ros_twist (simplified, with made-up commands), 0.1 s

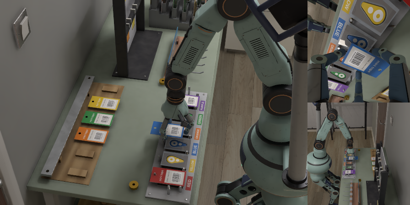R 312 10 866, 1 -1 -100, 100 0 1, 74, tips 0 -44 147, 39 22 147, -40 23 147. Base. Camera 152 1195 2121, 14 -72 -68, -98 -19 0

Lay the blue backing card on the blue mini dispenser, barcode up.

twist: {linear: {x: -0.101, y: 0.078, z: -0.021}, angular: {x: 0.00, y: 0.00, z: 0.00}}
gripper: {position: 0.072}
thumb: {thumb_x: 0.000, thumb_y: 0.000, thumb_z: 0.000}
index: {index_x: 0.000, index_y: 0.000, index_z: 0.000}
middle: {middle_x: 0.000, middle_y: 0.000, middle_z: 0.000}
cmd_vel: {linear: {x: 0.000, y: 0.000}, angular: {z: 0.00}}
